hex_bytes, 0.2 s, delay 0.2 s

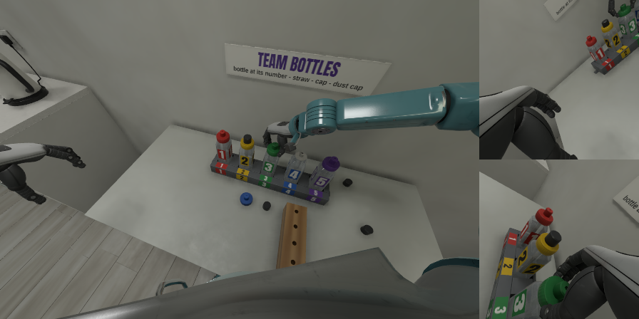R 124 431 391, 1 100 0, -55 1 84, 43, tips 15 17 125, 21 74 125, 4 76 126. L -428 328 197, 0 100 0, -26 0 -96, 85, tips 15 3 124, 21 -97 125, 4 -97 125. Base. Camera 621, 0 78 62, 100 0 0

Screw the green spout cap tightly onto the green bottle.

7FA8047FF80180FCDCB3F8008008008008008008008008008008008008008008001EA800800800800800800800800800800800800
